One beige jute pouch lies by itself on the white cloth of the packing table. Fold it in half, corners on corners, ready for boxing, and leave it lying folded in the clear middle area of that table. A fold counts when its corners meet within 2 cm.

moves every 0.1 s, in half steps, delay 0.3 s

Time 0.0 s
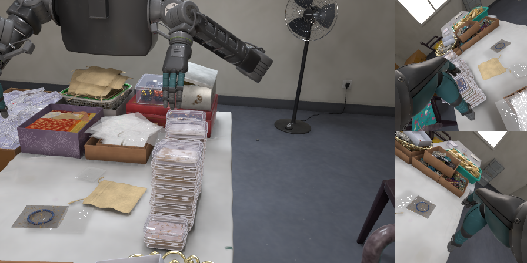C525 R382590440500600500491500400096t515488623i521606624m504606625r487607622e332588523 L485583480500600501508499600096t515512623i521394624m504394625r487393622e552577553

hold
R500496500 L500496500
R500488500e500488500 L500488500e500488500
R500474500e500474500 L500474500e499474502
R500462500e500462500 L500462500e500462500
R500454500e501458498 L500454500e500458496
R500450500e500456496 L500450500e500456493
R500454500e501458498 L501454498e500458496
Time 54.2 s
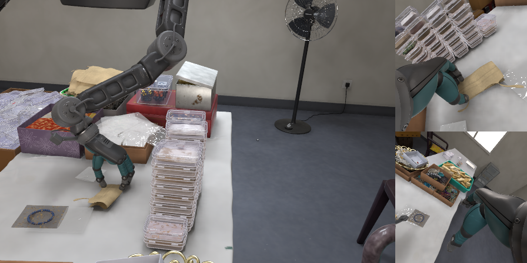C525 R382549440500600500491500400096t515488623i521606624m504606625r487607622e332547523 L449638453502600499401502511033t515474625i521426625m504427625r488426622e479562521

hold
hold
hold
hold
L503498502
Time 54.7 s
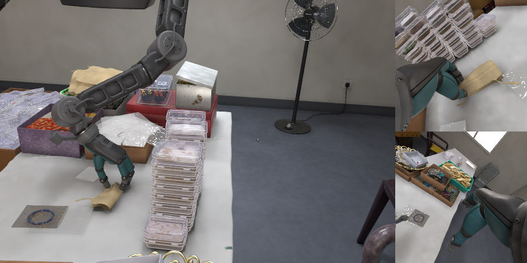C525 R382549440500600500491500400096t515488623i521606624m504606625r487607622e332547523 L449638453502600499401502511025t516466625i521426625m504427625r488426622e479562521

L503488502
L502480501
L499472497
L500464496502506501500
L501456491501512503500e531492492
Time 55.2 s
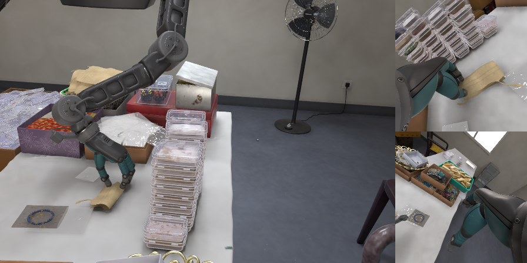C525 R382549440500600500491500400096t515488623i521606624m504606625r487607622e332547523 L449636453502600500401502511023t516464625i521426625m504427625r488426622e480562521

L504450491501516503500e537490491
L504448491501518503500e536490492
L502466494
L501488498500504500500
hold
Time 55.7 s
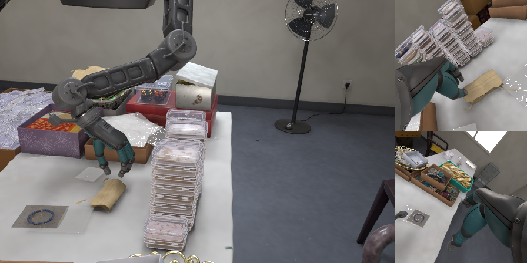C525 R382549440500600500491500400096t515488623i521606624m504606625r487607622e332547523 L449625452500600500402500521022t517463625i521426625m504427625r488426622e487561520

hold
L489510502502494511500
L478520508505490522500
L475526513507488526500
L478530512505488525500
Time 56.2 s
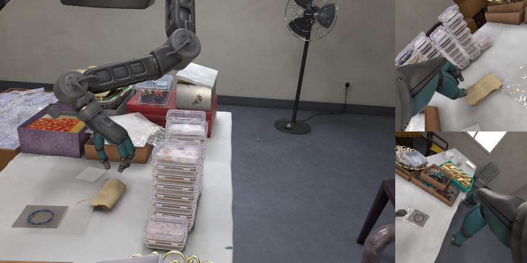C525 R382549440500600500491500400096t515488623i521606624m504606625r487607622e332547523 L449622451499600500403499524022t517463625i521426625m504427625r488426622e490560519

L484530506502492518500
L492528505501496510500
L497524501
L498522499
L500520500
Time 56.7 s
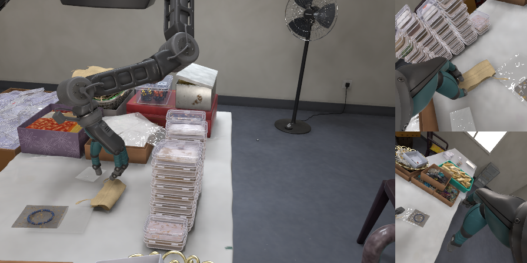C525 R382549440500600500491500400096t515488623i521606624m504606625r487607622e332547523 L443630454479598503403479514022t517463625i521426625m504427625r488426622e488563522

L500520500
L502518501
L500512500
L500506500
hold
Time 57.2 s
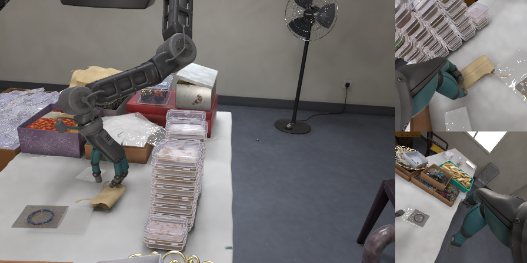C525 R382549440500600500491500400096t515488623i521606624m504606625r487607622e332547523 L443635454478598503403478514022t517463625i521426625m504427625r488426622e486564523

hold
hold
L500494500
L500486500
L500478500501500498500
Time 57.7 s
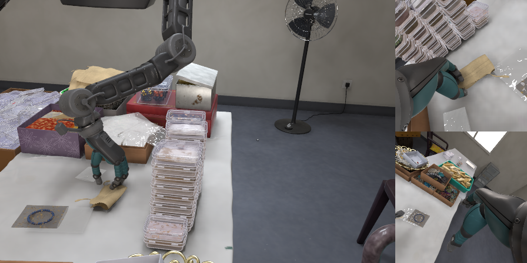C525 R382549440500600500491500400096t515488623i521606624m504606625r487607622e332547523 L443636454478598503403478514022t517463625i521426625m504427625r488426622e486564523

L500470500499502494500
L505464496497506486500
L512460493497510479500e505484482
L520456487496512473500
L524456485495512475500
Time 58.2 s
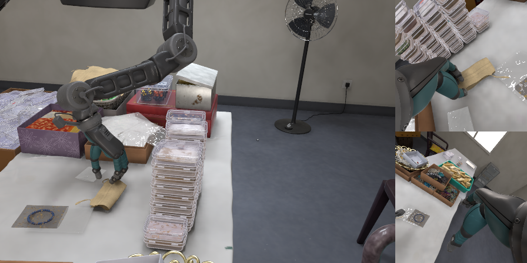C525 R382549440500600500491500400096t515488623i521606624m504606625r487607622e332547523 L443630454483599502403483516022t517463625i521426625m504427625r488426622e487563522

L515472491495508485500
hold
L502500501501500498500
L500500500
hold
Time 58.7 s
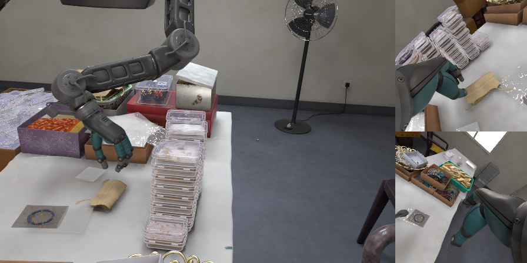C525 R382549440500600500491500400096t515488623i521606624m504606625r487607622e332547523 L448622451500600500403500524022t517463625i521426625m504427625r488426622e488560519

hold
hold
hold
hold
hold
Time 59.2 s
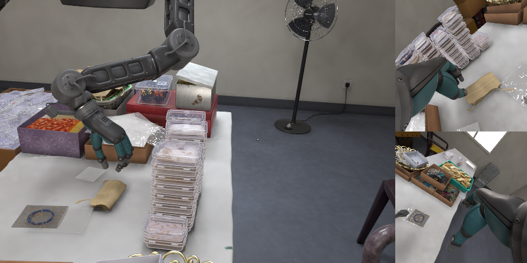C525 R382549440500600500491500400096t515488623i521606624m504606625r487607622e332547523 L448622451500600500403500524022t517463625i521426625m504427625r488426622e488560519

hold
L501518503499494502500
L500538507501488503500
L500546507501486503500
L501540503501488503500
L502536501
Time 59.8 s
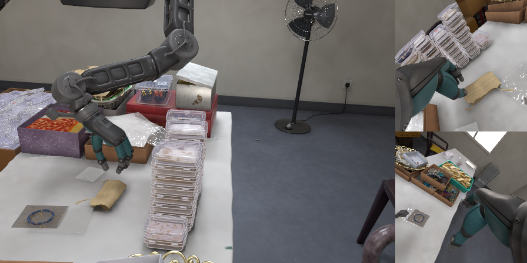C525 R382549440500600500491500400096t515488623i521606624m504606625r487607622e332547523 L449624451499600500402499521022t517463625i521426625m504427625r488426622e488560519

L500532500
L500526500
L500522500
L500518500
L499516502
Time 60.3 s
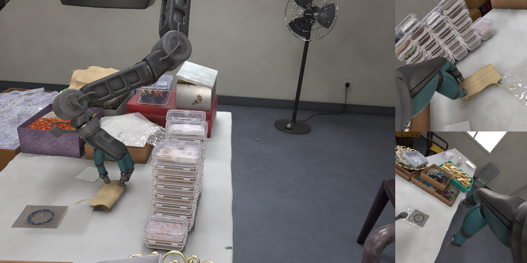C525 R382549440500600500491500400096t515488623i521606624m504606625r487607622e332547523 L449635452498600501401498515022t517463625i521426625m504427625r488426622e483562521

L501510506
L500508512
L501508517
L502506518
L504504517
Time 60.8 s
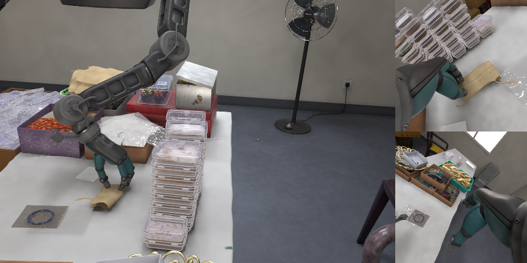C525 R382549440500600500491500400096t515488623i521606624m504606625r487607622e332547523 L448637452498600500401498515022t517463625i521427625m504427625r488426622e481562521

L501504513
L502504508
hold
hold
L501496503
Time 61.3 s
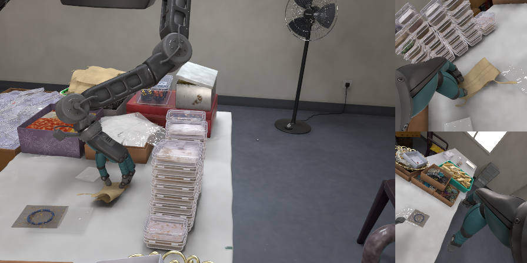C525 R382549440500600500491500400096t515488623i521606624m504606625r487607622e332547524 L449638455498600500401498515022t517463625i522427625m504427625r488426622e483564523

L501486503e512496493
L502476501
L501468498
L498462499500504500500
L499456497499510497500
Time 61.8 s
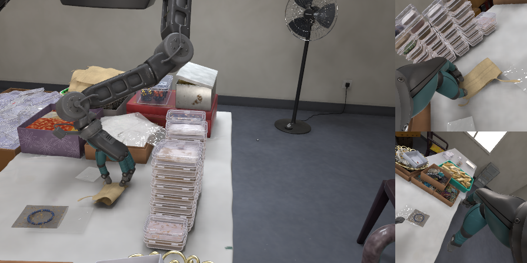C525 R382550440500600500491500400096t515488623i521606624m504606625r487607622e332547523 L449636456498600500401498515022t517463625i521426625m504427625r488426622e484564523

L502450494499514497500
L501450491499512497500
L502468494501508498500
hold
L499500502500500500500
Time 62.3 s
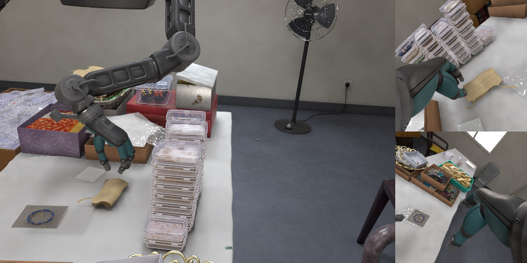C525 R382549440500600500491500400096t515488623i521606624m504606625r487607622e332547523 L449624455499600500402499522022t517463625i521426625m504427625r488426622e489562521

hold
hold
hold
hold
hold
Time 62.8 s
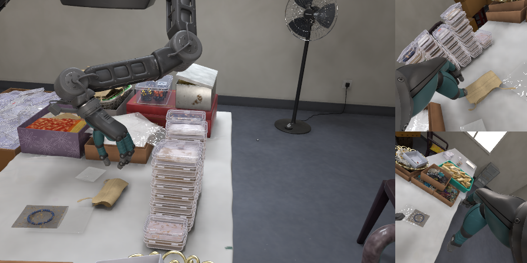C525 R382549440500600500491500400096t515488623i521606624m504606625r487607622e332547523 L449622455500600500403500524022t517463625i521426625m504427625r488426622e491562521

hold
hold
hold
L500466514500512500500t498516500i500501501
L500432529500522500500t498528500i500489501m500488500r500488500e549492501
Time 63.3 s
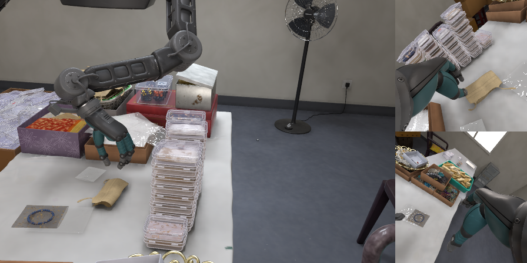C525 R382549440500600500491500400096t515488623i521606624m504606625r487607622e332547523 L449622455500600500403500524022t517463625i521426625m504427625r488426622e491562521

L499428538500524500500t499537499i500477500m500480500r500482501e554486497
L493436541500522500500t500533498i500471498m500472500r500473501e558454469
L486440548500524500500t500523498i500480498m500478499r500478499e560420444
L487438553501524498500t500512498m500487499r500486499e553406439
L491454547503518499500i500497499r500494499e534428458
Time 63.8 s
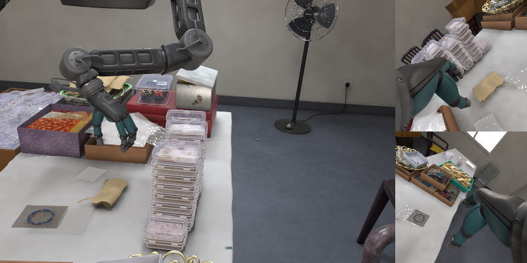C525 R382550440500600500491500400096t515488623i521606624m504606625r487607622e332547523 L448609461499600499408500538069t515495625i521410626m504411626r488412622e499560521

L497478527503510499500i500499500e515464481
Lt500501500
hold
hold
hold
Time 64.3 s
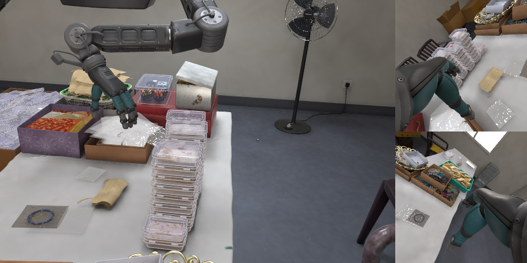C525 R382549440500600500491500400096t515488623i521606624m504606625r487607622e332547523 L446598471500600499415500552096t515512623i521394624m504394625r488393622e510543510

hold
hold
hold
hold
hold
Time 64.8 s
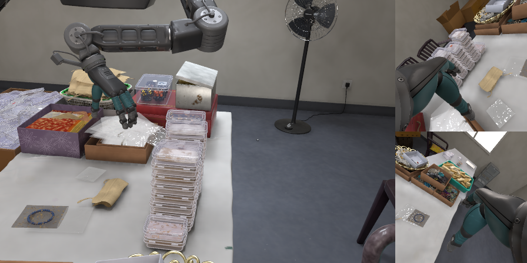C525 R382549440500600500491500400096t515488623i521606624m504606625r487607622e332547523 L446598471500600500415500552096t515512623i521394624m504394625r488393622e510543510

hold
hold
hold
hold
hold
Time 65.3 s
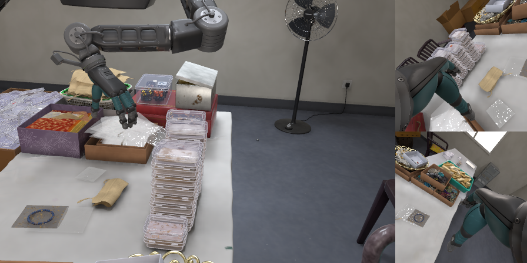C525 R382549440500600500491500400096t515488623i521606624m504606625r487607622e332547523 L446598471500600500415500552096t515512623i521394624m504394625r488393622e510543510

done
